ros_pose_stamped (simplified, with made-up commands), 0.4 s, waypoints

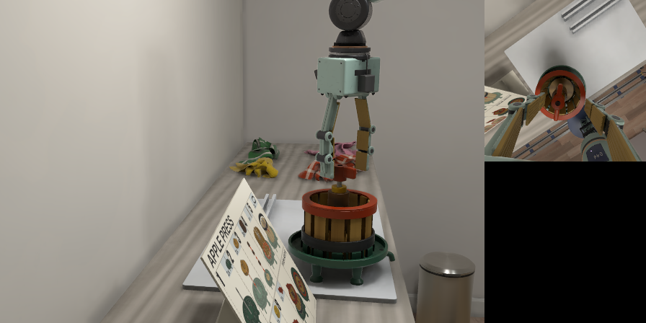R 610 -91 257, 0 0 -100, -68 -73 0, 104. Base. Camera 638 1205 558, 15 -96 -22, -99 -16 -1
pose: {position: {x: 0.6100, y: -0.0910, z: 0.2567}, orientation: {x: -0.931, y: 0.364, z: -0.002, w: 0.001}}
gripper: {position: 0.1043}
base: {forward: 0.0000, left: 0.0000, turn_left: 0.000}

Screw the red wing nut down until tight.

pose: {position: {x: 0.6184, y: -0.1337, z: 0.2569}, orientation: {x: -0.934, y: 0.356, z: -0.002, w: 0.000}}
base: {forward: 0.0000, left: 0.0001, turn_left: 0.000}
